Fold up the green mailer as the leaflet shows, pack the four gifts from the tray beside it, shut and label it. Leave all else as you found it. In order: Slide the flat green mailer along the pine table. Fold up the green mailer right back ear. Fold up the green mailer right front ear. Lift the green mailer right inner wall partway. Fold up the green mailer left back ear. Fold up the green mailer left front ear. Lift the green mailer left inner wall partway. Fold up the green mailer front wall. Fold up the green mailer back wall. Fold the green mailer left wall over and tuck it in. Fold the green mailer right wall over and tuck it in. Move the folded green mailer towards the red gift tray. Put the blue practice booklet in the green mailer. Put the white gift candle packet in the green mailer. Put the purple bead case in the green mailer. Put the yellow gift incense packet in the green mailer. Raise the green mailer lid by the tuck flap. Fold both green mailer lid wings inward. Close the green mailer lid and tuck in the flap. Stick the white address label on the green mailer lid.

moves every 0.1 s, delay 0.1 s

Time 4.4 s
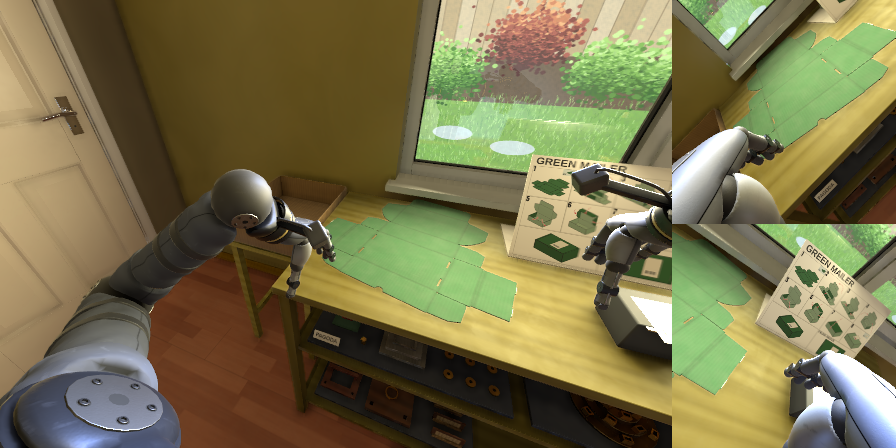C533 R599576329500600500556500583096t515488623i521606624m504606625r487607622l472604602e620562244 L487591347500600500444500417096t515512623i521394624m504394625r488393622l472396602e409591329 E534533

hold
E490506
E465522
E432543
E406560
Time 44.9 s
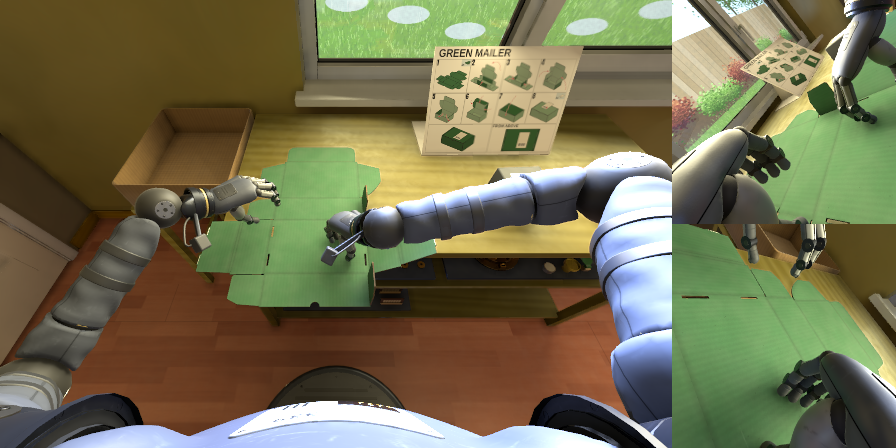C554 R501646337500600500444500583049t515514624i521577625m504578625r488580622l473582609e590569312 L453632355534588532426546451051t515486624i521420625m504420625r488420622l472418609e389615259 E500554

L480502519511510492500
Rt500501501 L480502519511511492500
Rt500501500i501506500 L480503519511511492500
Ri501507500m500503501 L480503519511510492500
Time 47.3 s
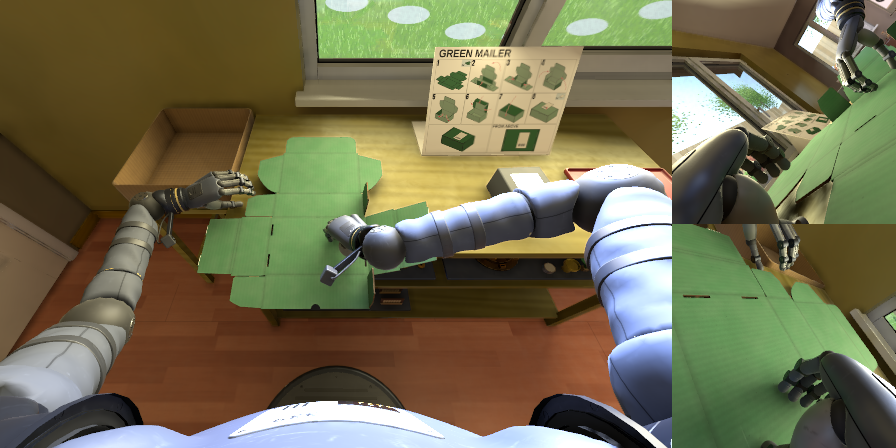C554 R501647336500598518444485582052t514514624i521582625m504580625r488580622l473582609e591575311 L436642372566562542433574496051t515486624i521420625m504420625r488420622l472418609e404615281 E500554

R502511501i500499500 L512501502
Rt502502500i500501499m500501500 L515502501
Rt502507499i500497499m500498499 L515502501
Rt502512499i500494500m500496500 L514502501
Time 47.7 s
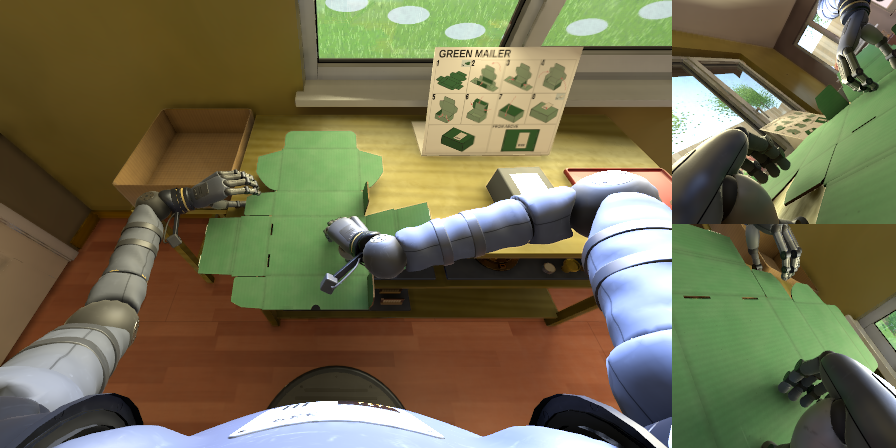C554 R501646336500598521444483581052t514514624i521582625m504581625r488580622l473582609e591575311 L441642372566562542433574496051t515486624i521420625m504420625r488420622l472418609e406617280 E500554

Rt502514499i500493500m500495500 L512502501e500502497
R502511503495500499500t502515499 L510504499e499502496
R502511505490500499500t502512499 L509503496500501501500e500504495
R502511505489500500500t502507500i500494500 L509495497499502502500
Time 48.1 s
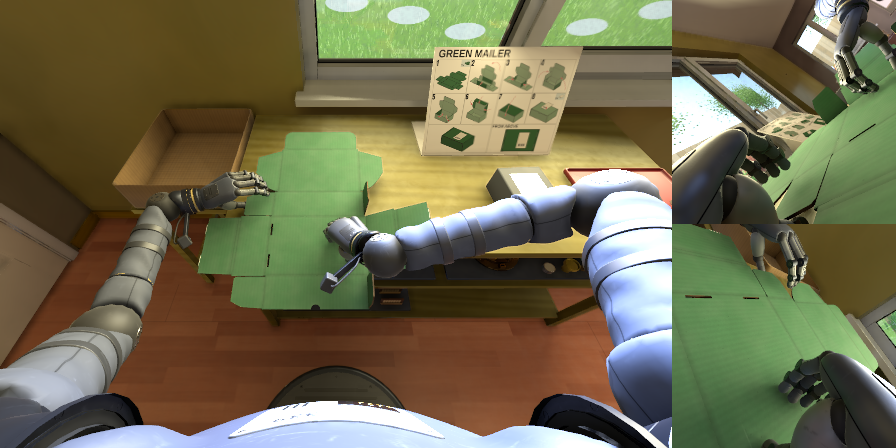C554 R501647336501599516444487582046t514518624i520581625m504576625r488580622l473582609e590573312 L446642372566562542433574497051t514486624i521420625m504420625r488420622l472418609e406619278 E500554

R502511504489501500500t501503500m500501500 L510485498499502502500
R503511503490501499500t501500500i500496500m500502500 L513478498499502502500t501499500
R503511502493500499500t501499500i500497500 L517478497499502502500
R503510500496500500500t501498500i500498500 L521481498499502503500
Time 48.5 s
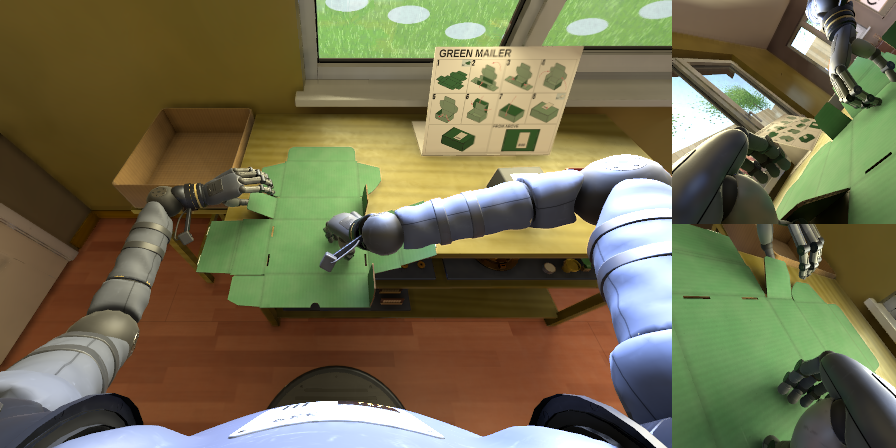C554 R501647336500600502444499583044t514519624i521579625m504577625r488580622l473582609e590569312 L452635369565565539430571498052t515488624i521420625m504420625r488420622l472418609e404619276 E500554

R503510499i500499500m500501500 L525487499499502503500t501497500
L528495502499502502500
Rt501498501 L530503505499502502500t501496500
L528511506499502502500
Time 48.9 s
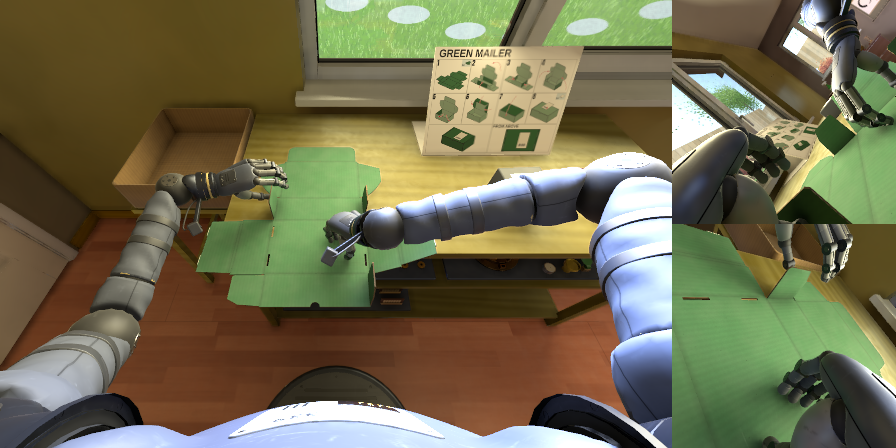C554 R501647337499600500444499583045t514518623i521579625m504577625r488580622l473582609e591569312 L463631369564568536427568499052t515487624i521420625m504420625r488420622l472418609e407619279 E500554

Rm500502501 L524516505499502503500t500496500
Rt501497501 L519518503
L514517502500501501500
L510517501500501502500
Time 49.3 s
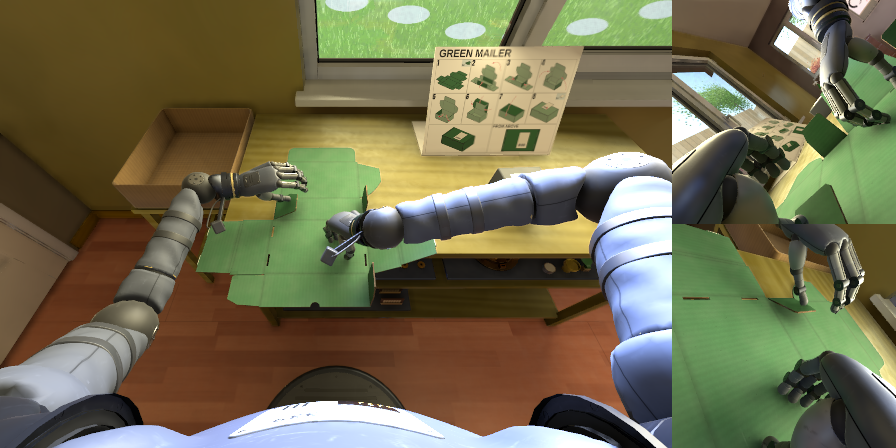C554 R501647337499600500444500583045t514519624i521579625m504578625r488580622l473582609e590569312 L472637370562571534425566500049t515484624i521420625m504420625r488420622l472418609e413620281 E500554

L508514502
L504509501t500501500
L501505500499501500500
R503510499499500499500 L497498501499500499500t502505500
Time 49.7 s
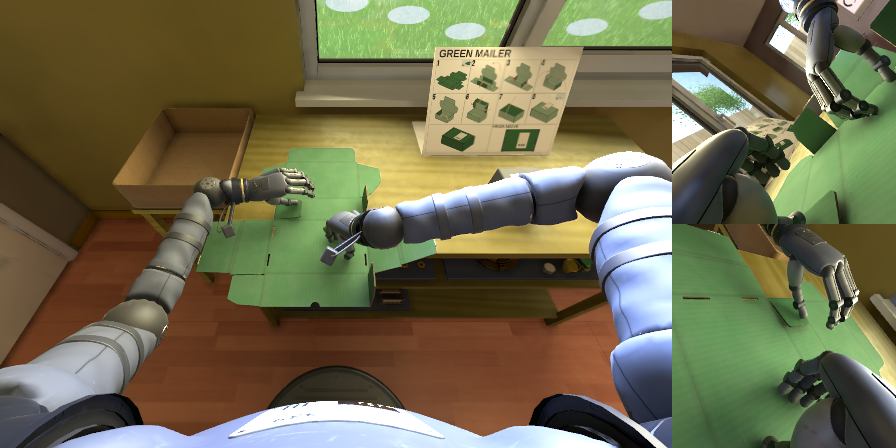C554 R501647337500600500444500583045t514519624i521579625m504578625r488580622l473582609e590569313 L475641371561572534424565501045t513480624i521420625m504420625r488420622l472418609e415620282 E500554

Ri500500501 L492491502t503507501
L486485501500498498500e488496497
L483483501500498498500t501505500e486496496
L480487501501498498500t501503500e488497496
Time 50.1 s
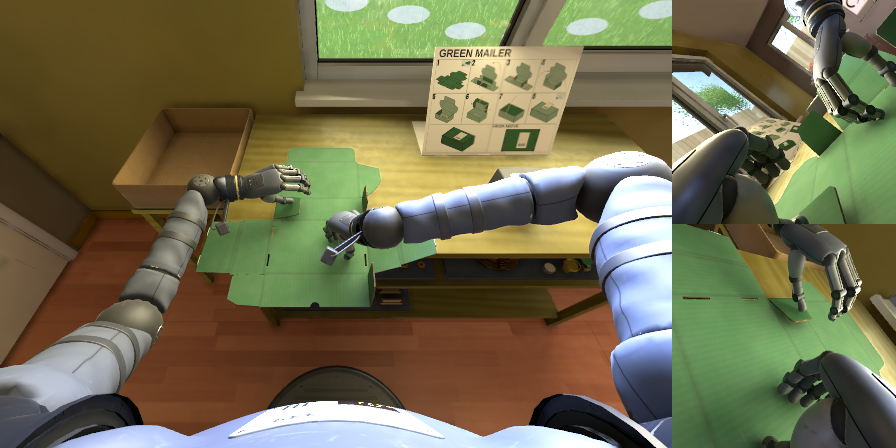C554 R501647337499600500444500583045t515518624i521579626m504578625r488580622l473582609e591569312 L471636371562571534425566500051t516486625i521420625m504420625r488420622l472418609e410619281 E500554

L480490501501499497500
L483494501500499498500t499499500
L488496501500499499500t499498500
L494498501t499497500
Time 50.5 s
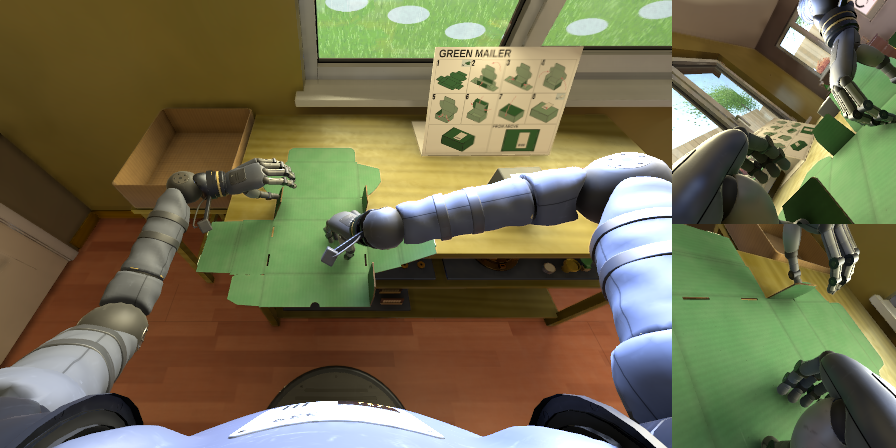C554 R501647337499600500444499583045t515518624i521579626m504578625r488580622l473582609e591569312 L463631371563568536427568499053t516488624i521420625m504420625r488420622l472418609e407618279 E500554

L498500502
hold
hold
hold
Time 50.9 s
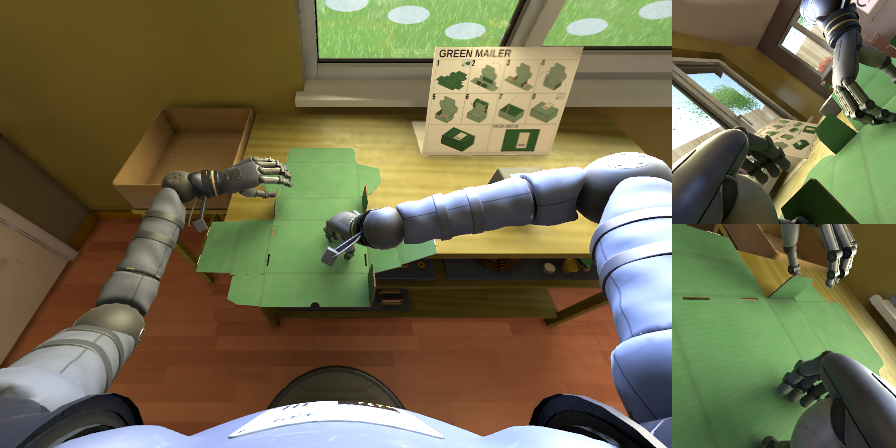C554 R501647337499600500444499583045t515518624i521579626m504578625r488580622l473582609e591569312 L462631371563568537427568499051t515486624i521420625m504420625r488420622l472418609e407618279 E500554

hold
hold
L500502502
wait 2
L499501500
L492501496500499498500
L483501490500498497500
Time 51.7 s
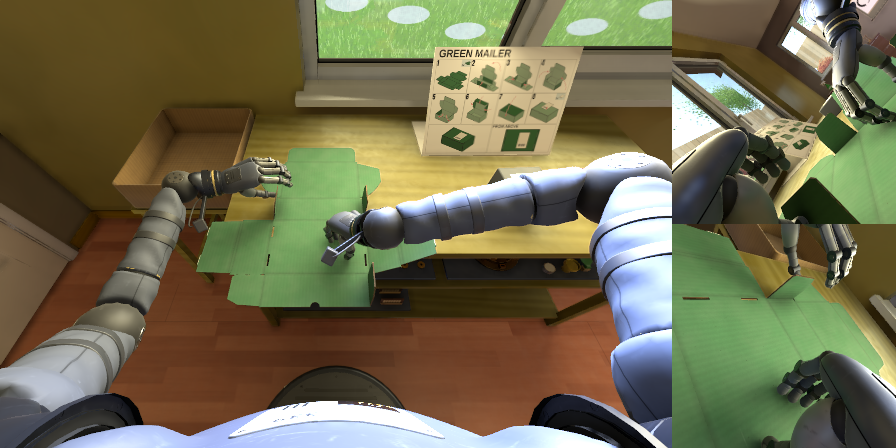C554 R501647337499600500444499583045t515518624i521579626m504578625r488580622l473582609e591569312 L461631370564568537427569499051t515486624i521420625m504420625r488420622l472418609e406619278 E500554

L474502481501497496500
L470503474502496495500
L473505466501497496500
L480506461
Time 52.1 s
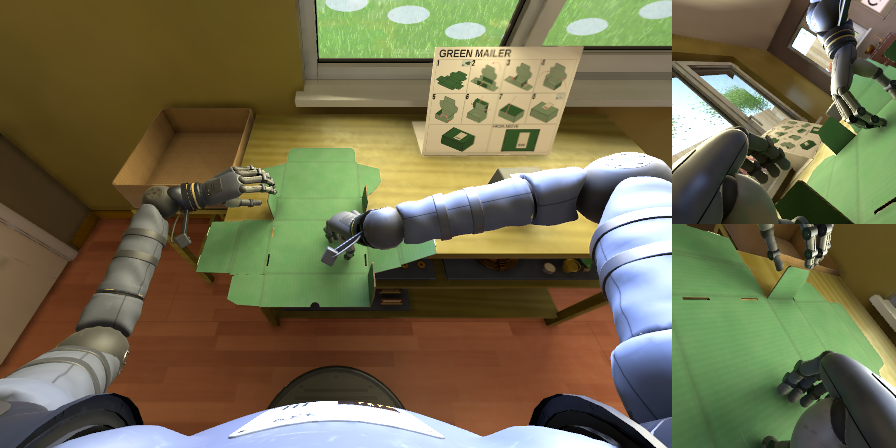C554 R501647337499600500444499583045t515518624i521579626m504578625r488580622l473582609e591569312 L450632361566563541432573497051t515486624i521420625m504420625r488420622l472418609e400622263 E500554

L484506458500500499500e484502457
L486506457
L487506457
L488507457
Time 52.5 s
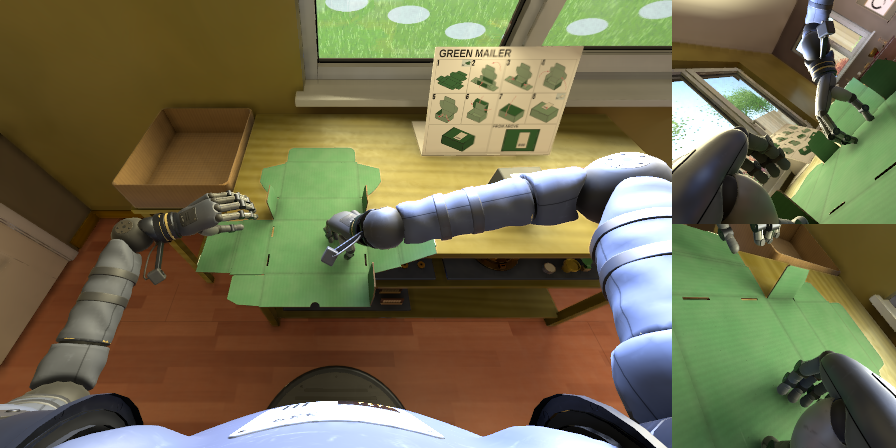C554 R501647337499600500444499583045t515518624i521579626m504578625r488580622l473582609e591569312 L442634341566562542433574496051t515486624i521420625m504420625r488420622l472418609e394622244 E500554

L488507457
L488507458
L489508461e496491462
L491511467
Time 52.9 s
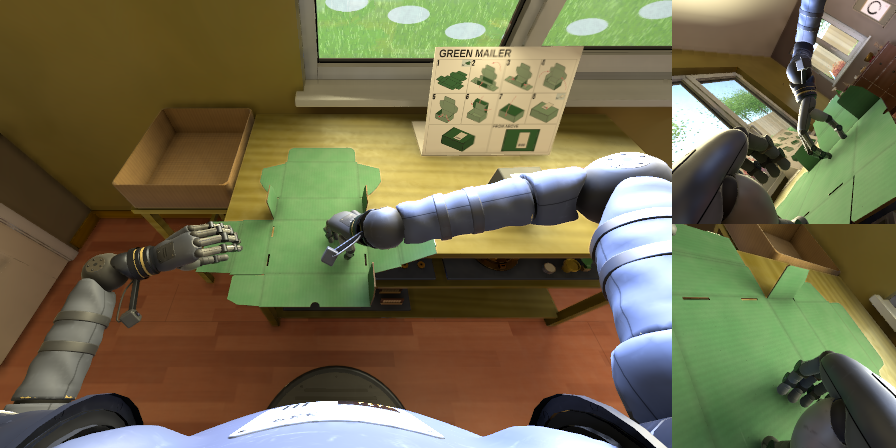C554 R501647337499600500444499583045t515518624i521579626m504578625r488580622l473582609e591569312 L437636322566562542433574497051t515486624i521420625m504420625r488420622l472418609e392619225 E500554

L495518478
L501524488
L505526496
L508524500
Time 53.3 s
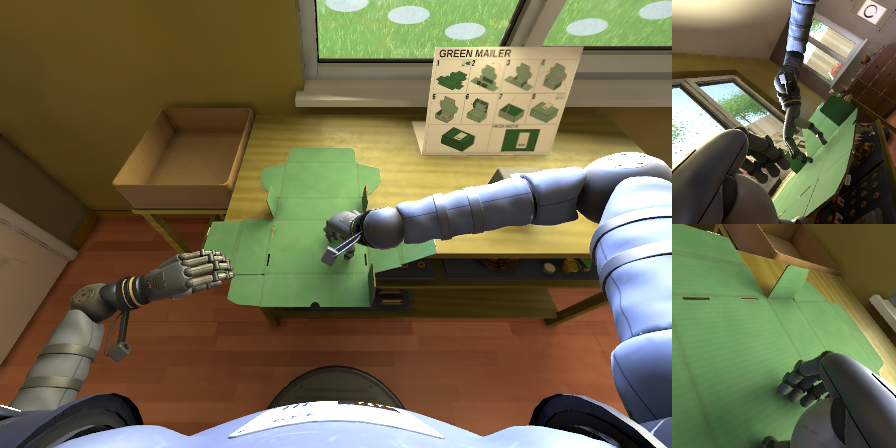C554 R501647337499600500444499583045t515518624i521579626m504578625r488580622l473582609e591569312 L436645313566562542433574497051t515486624i521420625m504420625r488420622l472418609e396620219 E500554

L515515501
L521503501
L521494501
L518487502500500501500e498498497
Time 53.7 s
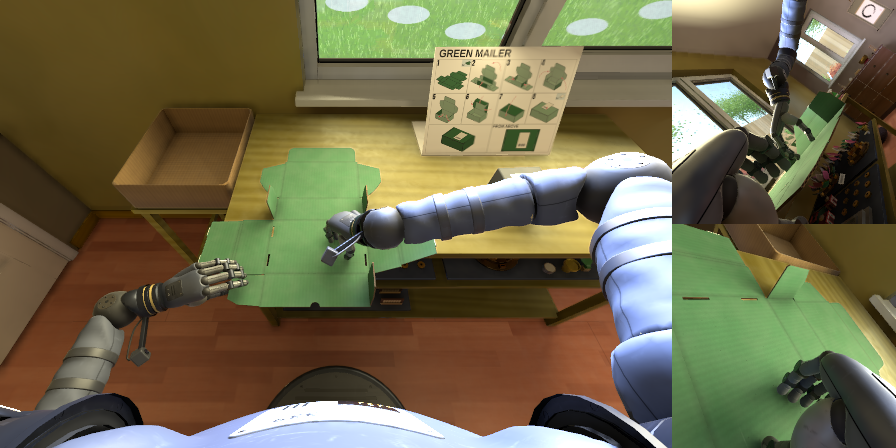C554 R501647337499600500444499583045t515518624i521579626m504578625r488580622l473582609e591569312 L443649313566562542433574497051t515486624i521420625m504420625r488420622l472418609e399623219 E500554

L515480502499501502500
L513474502499502502500
L515472504499502502500
L519474504499502502500
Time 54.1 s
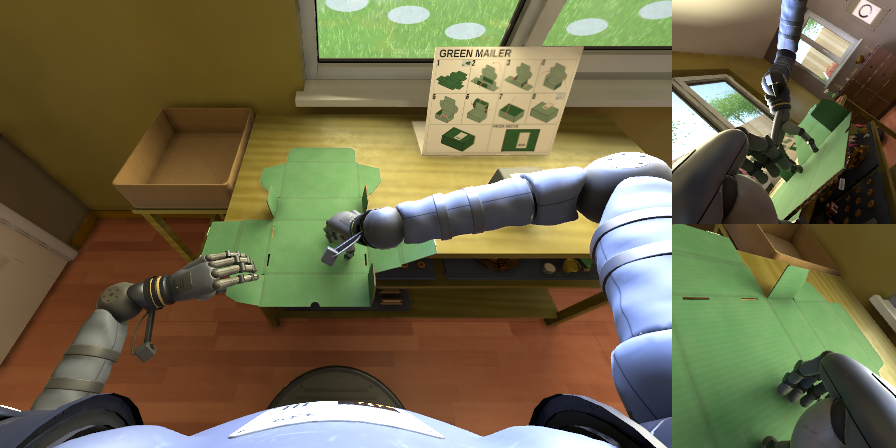C554 R501647337499600500444499583045t515518624i521579626m504578625r488580622l473582609e591569312 L449639313565564540431572497052t515487624i521420625m504420625r488420622l472418609e396620220 E500554

L523480503499502502500
L527486502499502503500
L529494500499502503500t499497500
L530503498499503503500t499496500
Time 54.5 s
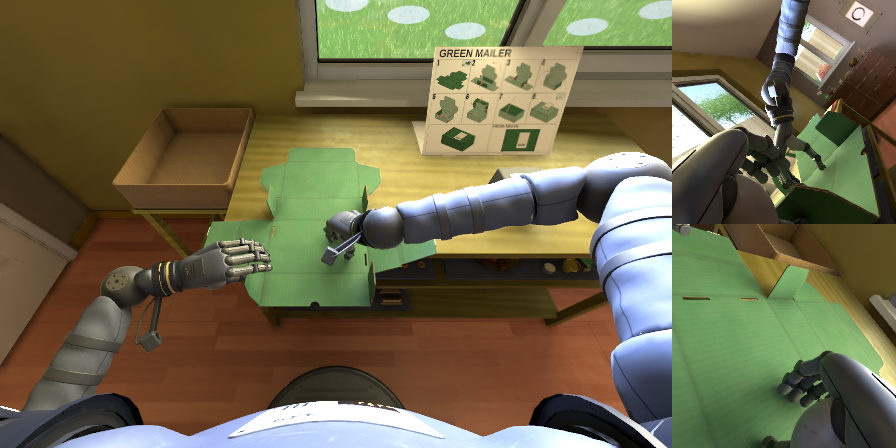C554 R501647337499600500444499583045t515518624i521579626m504578625r488580622l473582609e591569312 L458632314564567537428569498053t515488625i521420625m504420625r488420622l472418609e394620223 E500554

L529511497499503502500
L525516497500502502500e506505505
L519517499500501502500t501497499e506505503
L513517500499501502500t502498499
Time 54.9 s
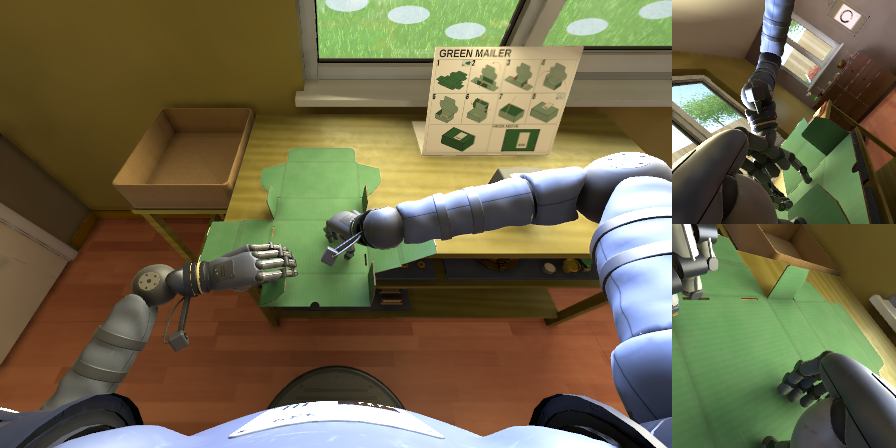C554 R501647337499600500444499583045t515518624i521579626m504578625r488580622l473582609e591569312 L472637312562571534425566501050t514485625i521420625m504420625r488420622l472418609e397623226 E500554

L509516501499501501500
L506514502500501501500t502501500
L504509502t501502501
L501505501t501504501
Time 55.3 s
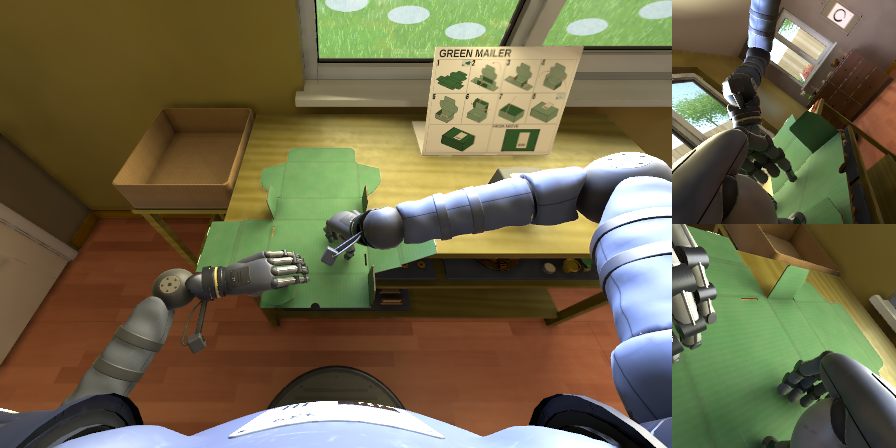C554 R501647337499600501444499583046t515518624i521579626m504578625r488580622l473582609e591569312 L475642312561572533424564502046t515481623i521420625m504420625r488420622l472418609e399624227 E500554

L498498502499500499500t501505501
L493490502500499498500t501507501
L488484501500498498500t501508501
L485481501500498498500t501506501
